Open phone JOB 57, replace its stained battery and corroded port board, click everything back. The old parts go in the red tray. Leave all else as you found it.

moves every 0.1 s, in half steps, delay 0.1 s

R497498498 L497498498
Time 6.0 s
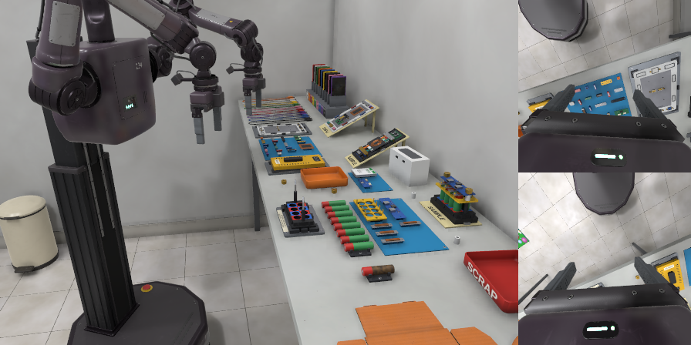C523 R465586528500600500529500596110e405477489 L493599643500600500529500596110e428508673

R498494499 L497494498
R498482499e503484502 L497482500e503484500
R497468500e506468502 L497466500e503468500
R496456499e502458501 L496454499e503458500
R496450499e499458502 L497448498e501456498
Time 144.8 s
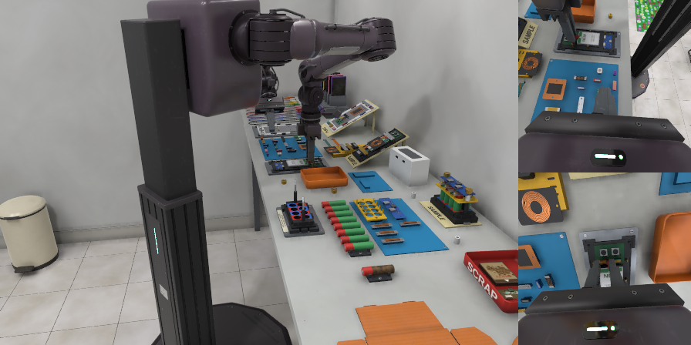C523 R541626585500600500511500401016e574524527 L510614626507573432401500490000e445513653

R500484497e500490500
R502482501502496501500e501494498
R507484508503490500500
R515488519506480499500
R524494531508466499500
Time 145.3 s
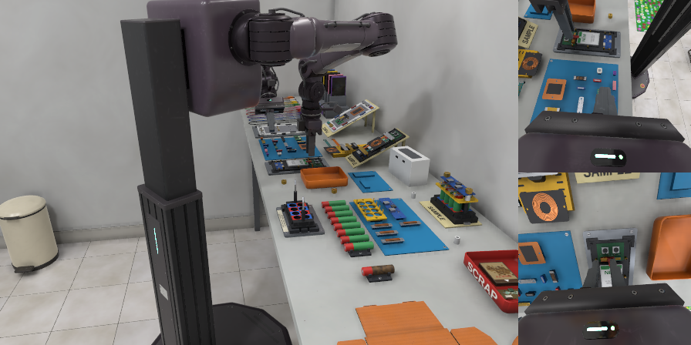C523 R542622587500600501516501401019e574521527 L510614626507573432401500490000e445513653

R536498545511452499500
R543498559517440498500
R550498566518430496500
R552498570519426492500e491484518
R552496573521426489500e486484522
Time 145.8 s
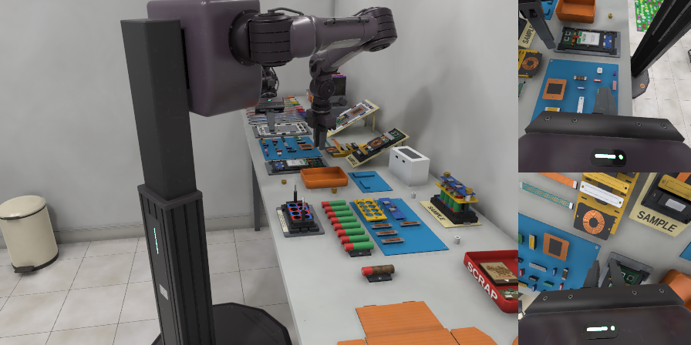C523 R553622602498599514564512424019e573518530 L510614626507573432401500490000e445513653

R554496574523426487500e485490523
R552498570521426483500
R552496570522430481500
R543508559518438483500
R536518548515448484500e485534526
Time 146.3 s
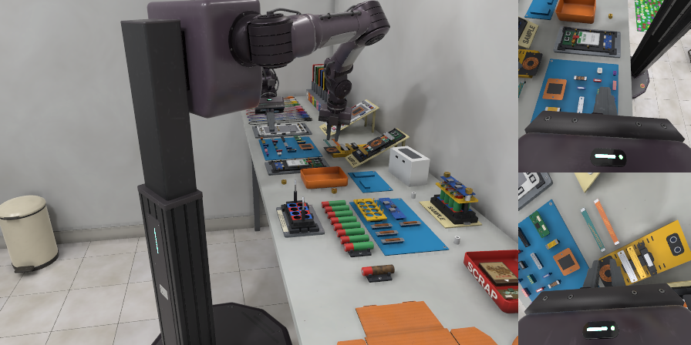C523 R568622623497595531598508484019e568517536 L510614626507573432401500490000e444513653

R526526535513464487500e488548516
R519530522509476492500e489550511
R508532509505488496500
R501528498501496498500
R498516496
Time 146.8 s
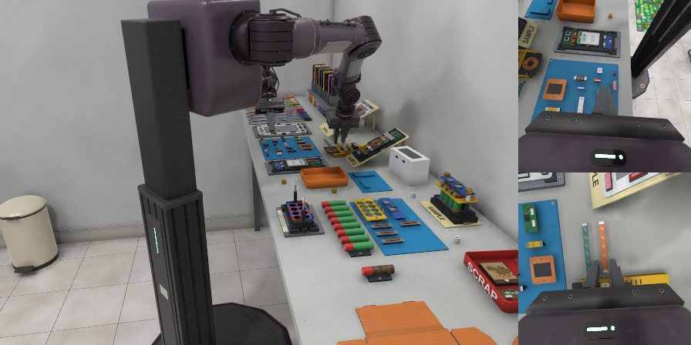C523 R573630630496593537599500510019e566526539 L510614626507573432401500490000e444513653

R498506496
hold
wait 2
R500498497
hold
R500498497502500501481
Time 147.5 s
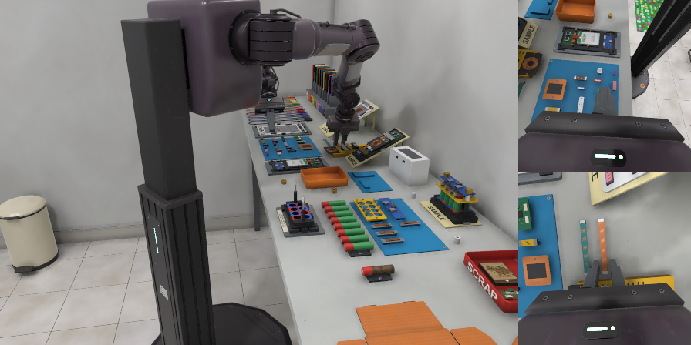C523 R573632630496593537599500510019e566527539 L510614626507573432401500490000e444513653

hold
hold
hold
hold
hold
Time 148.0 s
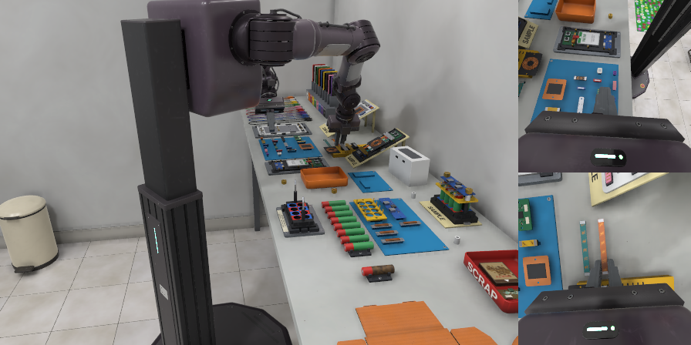C523 R573632630496593537599501511010e566527539 L510614626507573432401500490000e445513653

R498496496
R498494496
R498484496
R496474492498504499500
R490466487498510499500
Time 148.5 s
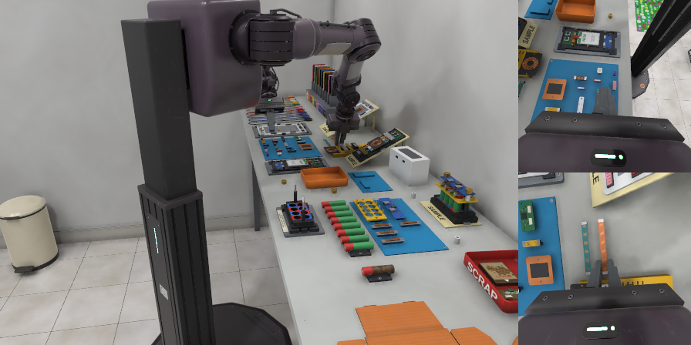C523 R573629630496593537600500509010e567525538 L510614626507573432401500490000e445513653

R480464480496516502500
R469468471495524504500
R458476460493536502500
R448486453492544501500
R445494447490548503500
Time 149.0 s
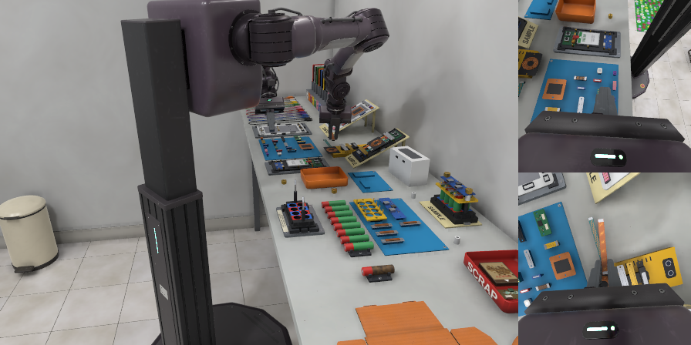C523 R564622621504595532598502481010e570520533 L510614626507573432401500490000e444513653

R441498445493550502500
R440500444494552501500
R439500445496552499500
R439498445496552499500e487508520
R439500445497552498500
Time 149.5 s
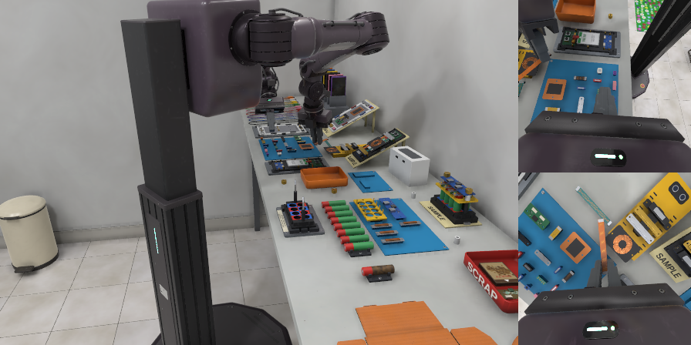C523 R547622607517596522578501438010e570522534 L510614626507573432401500490000e445513653

R440498446498552496500
R440498444499554494500e472512536
R440498444502554494500e463496545
R440500446502552494500e451480553
R443500449503548492500e445474556
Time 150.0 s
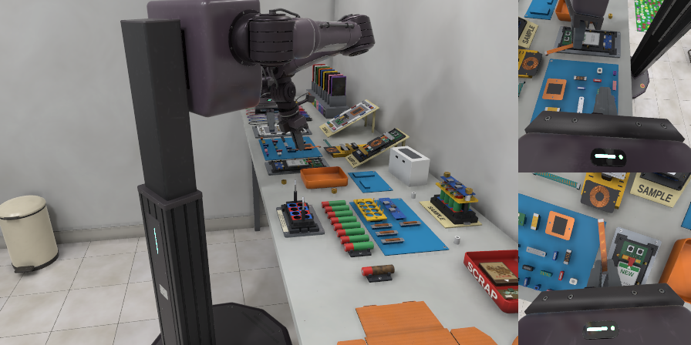C523 R530622593530595511539498408010e561522545 L510614626507573432401500490000e445513653

R451502455503542492500e445480549
R461508462504534495500e452486539
R474512472504526495500e462496529
R485514481502516497500e473500519
R491514488501508498500e480496513
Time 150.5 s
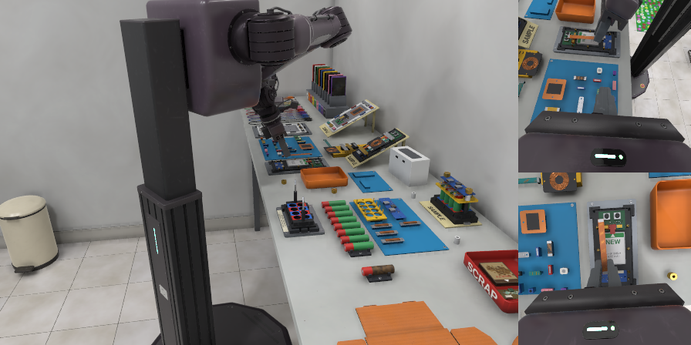C523 R521624584537593505512500401010e549519555 L510614626507573432401500490000e445513653

R496512495500504500500e485494509
R500506497e491494505
R500502497
hold
hold
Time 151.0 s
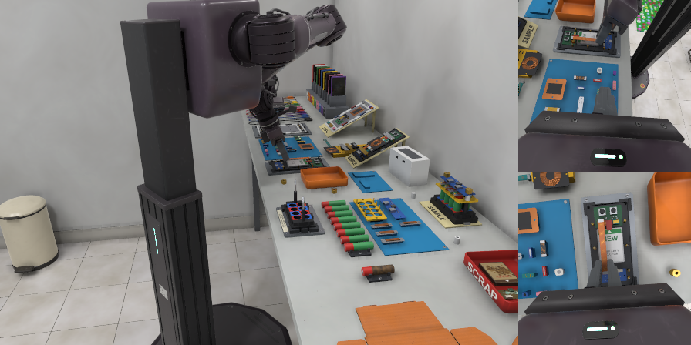C523 R521626584537593504510500401010e547518556 L510614626507573432401500490000e445513653

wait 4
R500500497
R500502497500500503500
R500504497
R500504497
R500504497
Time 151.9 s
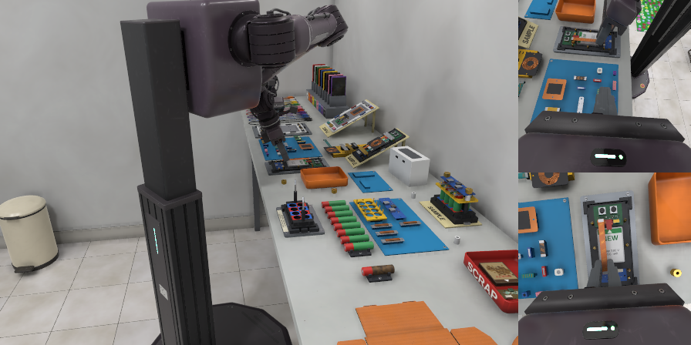C523 R521627584536593504510500401010e548518556 L510614626507573432401500490000e445513653

R500504497
hold
R500500497
hold
hold
hold
R500500497
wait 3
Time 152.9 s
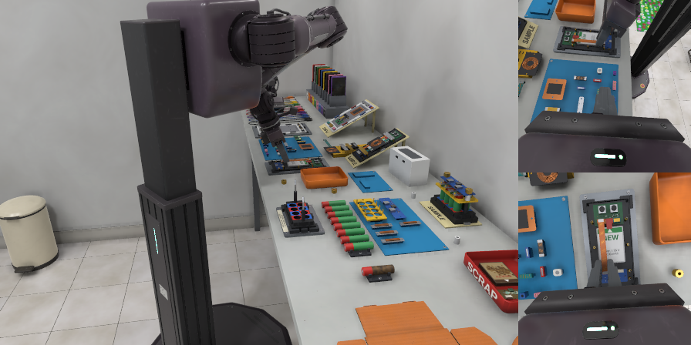C523 R521628584536593504510500401010e547519556 L510614626507573432401500490000e445513653

R500500497500500500510
R500500497500500500509
hold
hold
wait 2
R500496497
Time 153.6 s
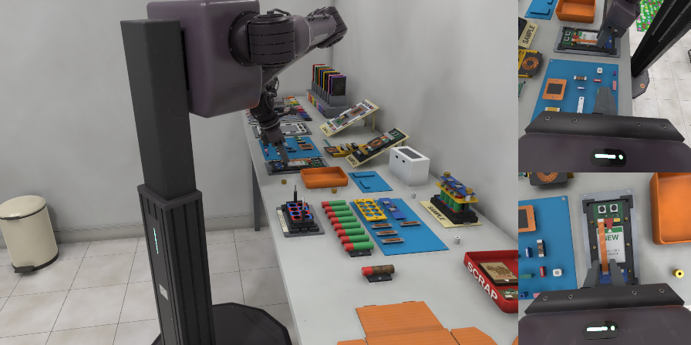C523 R521628584536593504510500401019e547519556 L510614626507573432401500490000e445513653

R500494497
R500490497
R500486497
R503482500500498500500
R506482505499494502500
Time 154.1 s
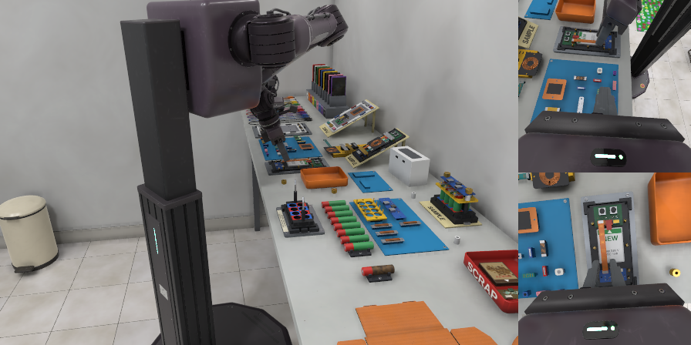C523 R521625584536593504511500401019e548517555 L510614626507573432401500490000e445513653

R515484514499484504500
R526490525498472506500
R542496540497458508500
R555500553495444509500
R564500564497434508500e537470465
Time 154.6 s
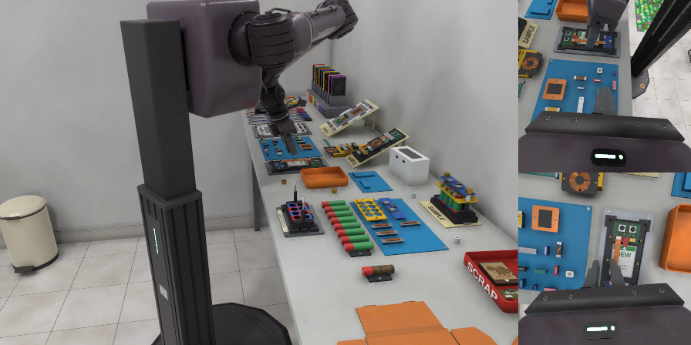C523 R530623593528595511542498409019e556511549 L510614626507573432401500490000e445513653

R572498570500426507500e529468469
R574498574502422507500e535488464
R574498577505420504500e547524455
R574498574507422500500e544546459
R573498569508424499500e530544470
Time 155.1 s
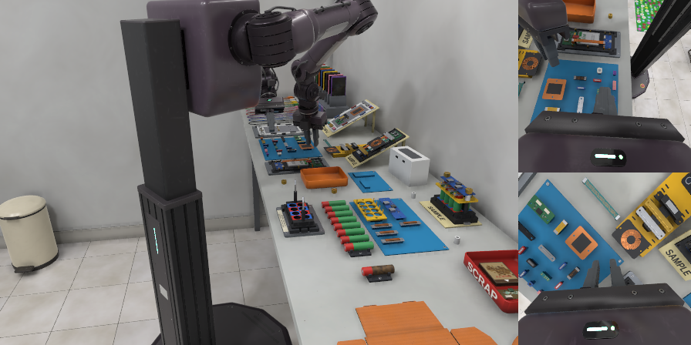C523 R550623615510596527591502459019e566512539 L510614626507573432401500490000e445513653

R565502563510430497500e513532487
R554508554512442497500
R538516542511456496500
R525522527508470496500e493536512
R516526512504482498500e494542508
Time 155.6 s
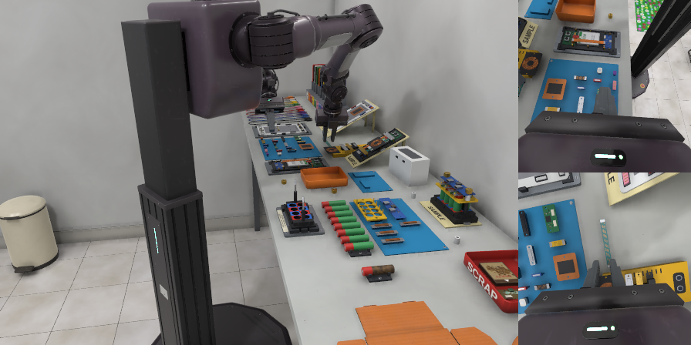C523 R564627628497593536600500507019e566520539 L510614626507573432401500490000e444513653

R509526502503492500500
R500522497
R498512496
hold
hold
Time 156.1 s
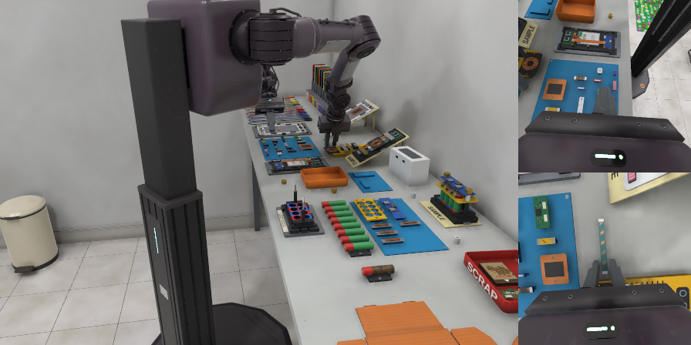C523 R565632629496593537599500511019e566525539 L510614626507573432401500490000e445513653

hold
R500498497
hold
R500498497500500500481
hold
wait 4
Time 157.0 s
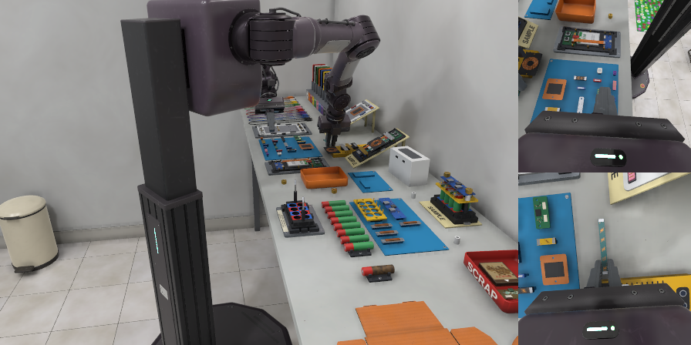C523 R565632629496593537599500511010e566525540 L510614626507573432401500490000e445513653

R498496496
R498492496
R498486496500502500500
R498476493500504500500
R491470485499508502500
R484468478496516502500
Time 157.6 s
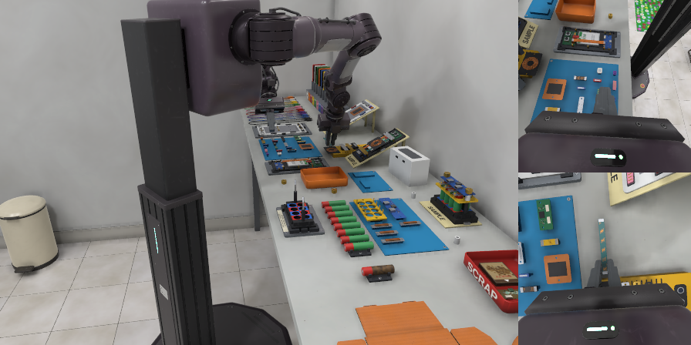C523 R564628629497593537600500508010e567521538 L510614626507573432401500490000e445513653

R476474466493526502500
R466480456493534502500
R457490447492542501500
R452496441492548501500
R449498438493552502500
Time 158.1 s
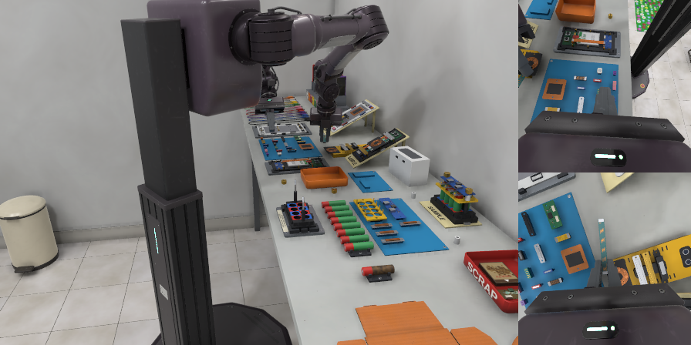C523 R556623618506595531597502477010e570519534 L510614626507573432401500490000e445513653

R450500437493552502500
R450500437494552501500e494508511
R450500437497552498500
R450498437498552496500
R448500437498552496500
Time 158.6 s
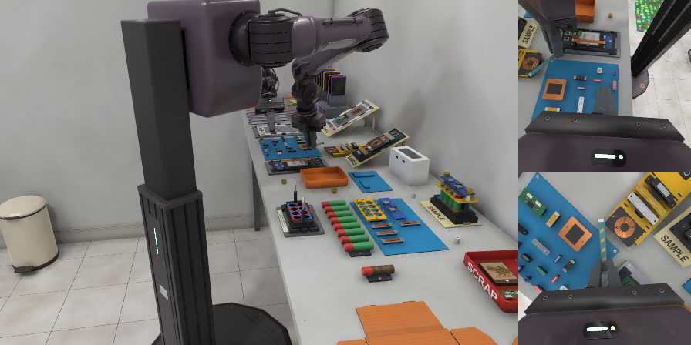C523 R543623603517596522578500438010e570520535 L510614626507573432401500490000e445513653

R449500438498554496500e474514533
R449498438501554496500e467492543
R454498439503552492500e455476551
R455498440503548492500e450474552
R459500448503542492500e450480545 Le506504499
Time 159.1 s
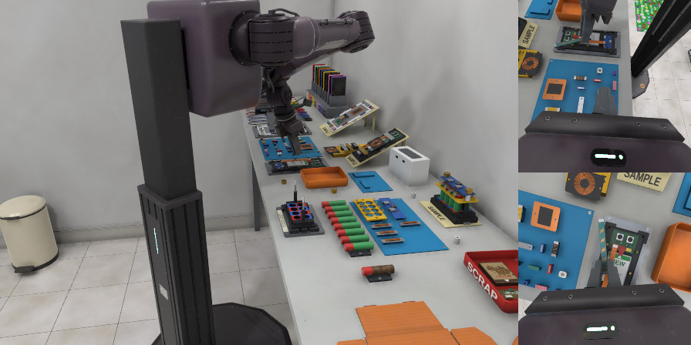C523 R529623587530595511540499408010e562521544 L510614626507573432401500490000e445513653

R467504457502536494500e452484539
R477508467504526495500e464490528
R486510479502516497500e478496516
R493510490501508498500e484496511
R498508496e485490509
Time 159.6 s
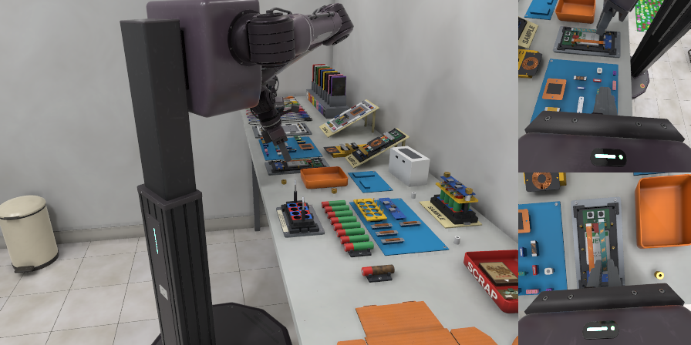C523 R521625576537593504511500401010e550517554 L510614626507573432401500490000e445513653

R500506497e491490505
Re500498500
hold
hold
hold
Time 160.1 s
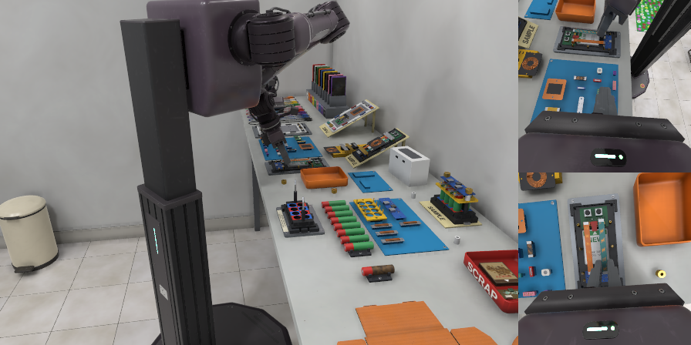C523 R521626577537593504511500401010e548516555 L510614626507573432401500490000e445513653

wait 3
R500500497499500502500
R500502497500500503500
R500504497
R500504497
R500504497
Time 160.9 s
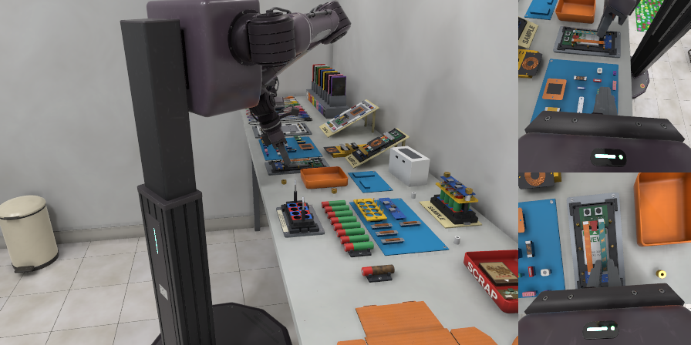C523 R521627576536593504511500401010e549516555 L510614626507573432401500490000e445513653

R500504497
R500502497
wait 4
R500500497500500500510
R500500497500500500509
hold
R500498497
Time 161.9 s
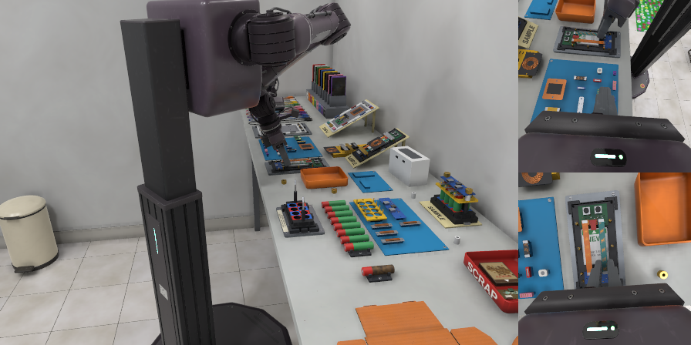C523 R521628576536593504511500401010e549517555 L510614626507573432401500490000e445513653

hold
hold
R500498497
R500496497
R500494497
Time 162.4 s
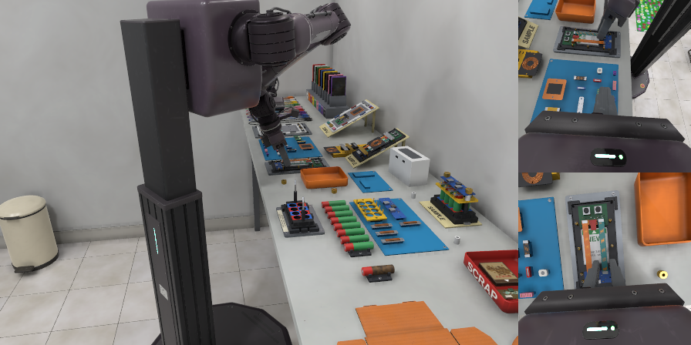C523 R521628576536593504511500401019e549517555 L510614626507573432401500490000e445513653

R500492497
R501492498500500503500
R504492501500500507500
R508494503499500512500
R514496505498500519500
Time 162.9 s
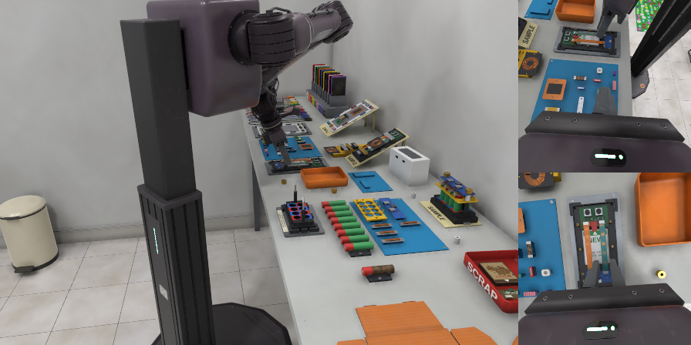C523 R522626577533594504511500401019e553515552 L510614626507573432401500490000e445513653

R517500508498500526500
R521502509497500530500
R523502510498500529500
R518500509498500526500
R512502507497500520500
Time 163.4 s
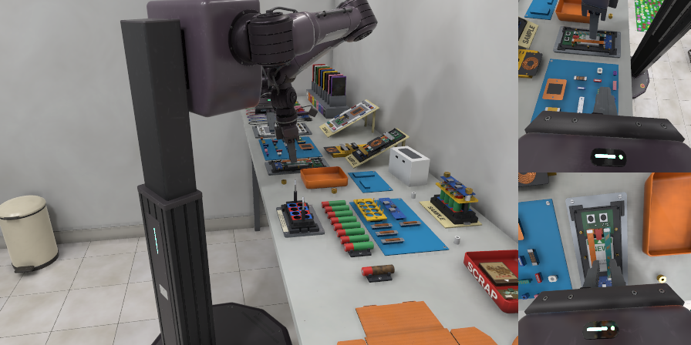C523 R527626580509600501511500401019e567514538 L510614626507573432401500490000e445513653

R508502503497500513500
R504502501500500507500
R501504498
hold
hold
